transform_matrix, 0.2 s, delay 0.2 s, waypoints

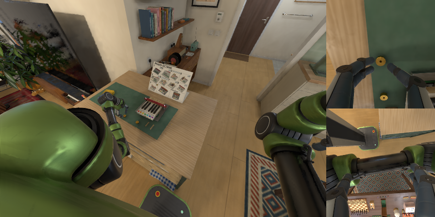R 270 -206 1447, 0 0 -100, 100 0 0, 126, tips 0 -75 146, 12 74 147, -12 74 147. L 441 626 943, 0 0 -100, 99 -15 0, 27, tips 0 23 146, 12 -22 147, -12 -21 147. Base. Head 30 48. Camera 102 41 1663, 58 33 -75, 50 -87 0
right matrix: 0.000 1.000 -0.002 0.270 1.000 0.000 -0.001 -0.206 -0.001 -0.002 -1.000 1.447; gripper: 0.126; thumb: 0.000 -0.075 0.146; index: 0.012 0.074 0.147; middle: -0.012 0.074 0.147
left matrix: 0.152 0.988 -0.002 0.441 0.988 -0.152 0.000 0.626 0.000 -0.002 -1.000 0.943; gripper: 0.027; thumb: 0.000 0.023 0.146; index: 0.012 -0.022 0.147; middle: -0.012 -0.021 0.147
base: 0.000 0.000 0.000
head: 0.523 0.838

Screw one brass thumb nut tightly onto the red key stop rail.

right matrix: 0.000 1.000 -0.001 0.270 1.000 0.000 0.000 -0.206 0.000 -0.001 -1.000 1.447
left matrix: 0.151 0.988 -0.002 0.442 0.988 -0.151 0.000 0.626 0.000 -0.002 -1.000 0.919; gripper: 0.028; middle: -0.012 -0.023 0.147
